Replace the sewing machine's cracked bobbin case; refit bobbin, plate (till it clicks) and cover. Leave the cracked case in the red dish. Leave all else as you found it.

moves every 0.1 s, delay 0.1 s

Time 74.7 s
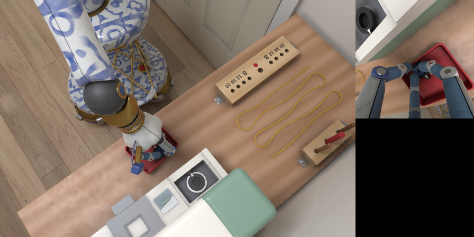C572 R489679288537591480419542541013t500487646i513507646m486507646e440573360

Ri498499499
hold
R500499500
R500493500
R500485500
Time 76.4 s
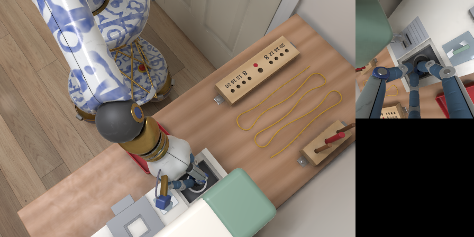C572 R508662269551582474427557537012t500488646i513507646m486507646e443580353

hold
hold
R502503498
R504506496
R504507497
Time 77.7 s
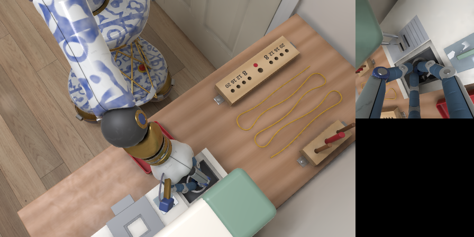C572 R509666268551582474427557537013t500487646i513507646m486507646e444582351

Rt500495501i503502501
hold
hold
R500499500t500499500i501501500
R500498500
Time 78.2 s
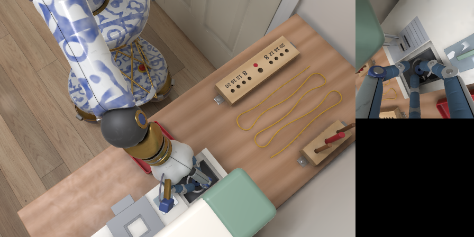C572 R509666268551582474427557537022t500481647i516510647m483510646e444582351

R499496501m499500500
R498494501
R496492502
R493491503500501500500t500497500i503501500m498502500
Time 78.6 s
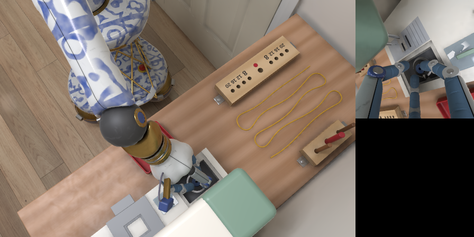C572 R509664268551582474427557537023t500480647i517510647m483510646e444581352

R491492504499503498500m497502500
R489496505497506497500
R484497507496509495500m499501500
R480496509495512493500
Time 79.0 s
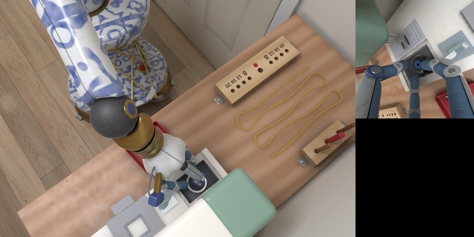C572 R505661270552579468431561540029t500477647i520511647m480511646e439576357

R477495510494514493500e473485517
R477496510494514493500e469488515
R476497510494513492500
R476501510494513493500
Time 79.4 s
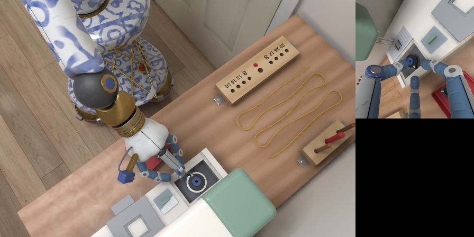C572 R495659274552570451448572546029t500477647i520511647m480512646e425571363

R474505507494511493500
R473505503491509491500
R473504496488506489500e415554478
R474504492487503488500
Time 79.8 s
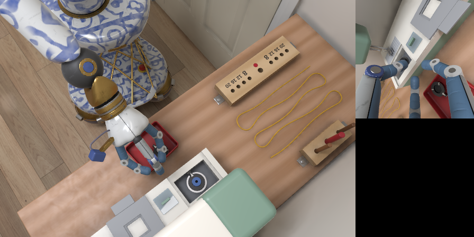C572 R484660276551557435464582544029t500477647i520511647m480512646e394584357

R476508491486501488500
R476511490486500488500
R476512490486500489500
R477513490486500489500
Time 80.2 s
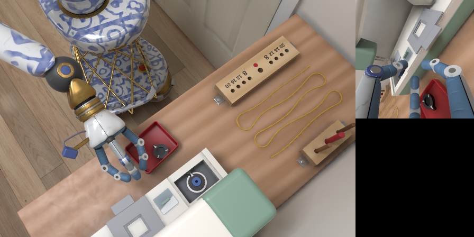C572 R473662271557534425480594527029t500477647i520511647m480512646e369616354

R478513489486501489500
R482514489487500490500
R488514489489500492500
R493512489492500494500
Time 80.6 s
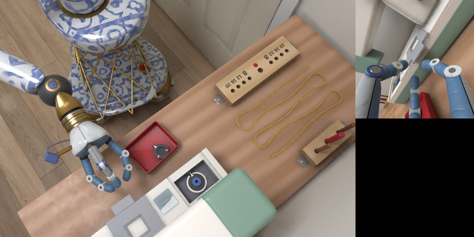C572 R464665267558512420493599510029t500477647i520511647m480512646e360642358

R498507494
R500503498
hold
hold
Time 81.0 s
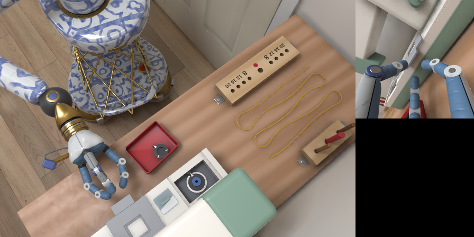C572 R462668264559503419498600502029t500477647i520511647m480512646e360657361

R505497493
R510495486
R513496483
R511498485
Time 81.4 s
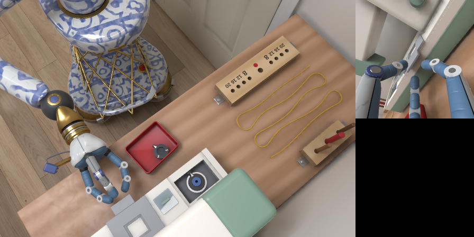C572 R465667260559503419498600503029t500477647i520511647m480512646e363656356

R507499491
Rt500503500i497499500m502499500
R501499500t500505500i496498500m504497500
R501500499t500505500i496498500
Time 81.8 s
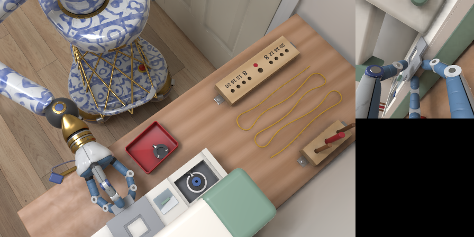C572 R467667257559503419498600503027t500479647i519511647m481511646e365655353

Rt500505500i496497500m504497500
Rt500505500i496497500m504498500
Rt500505500i495497500m504498500
Rt500505500i495498500m504498500
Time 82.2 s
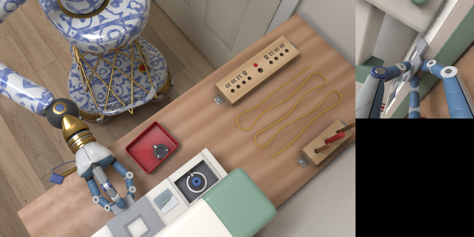C572 R467667256559503419498600503015t500485647i514508647m486508647e365655353

Rt500505500i495498500m504497500
Rt500506500i495497500m504497500
Rt500500499i500499499m505497499
Rm506496499
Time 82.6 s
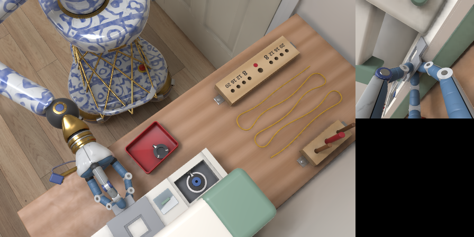C572 R467667256559503419498600503008t500489648i510507648m488507648e365655353

Rm506496499
Rm505496499
Rt500509496i490494495m511493493
Rt500524486i472484479m528483476
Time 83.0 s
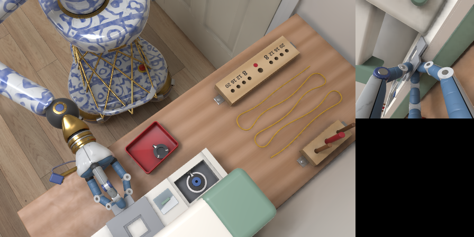C572 R467667256559503419498600503007t500487647i511506646m493505648e365655353

Rt500535473i462478460m538477456
Rt500537469i462478456m539476451
Rt500536470i463478456m538476452
Rt500535472
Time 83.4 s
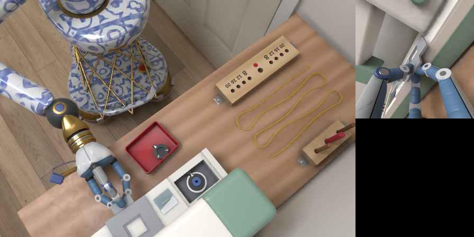C572 R467667256559503419498600503000t500491645i506505644m496505645e365656353

Ri463477457
R500498501499500500500
R502491504498500499500
R507485510498500498500
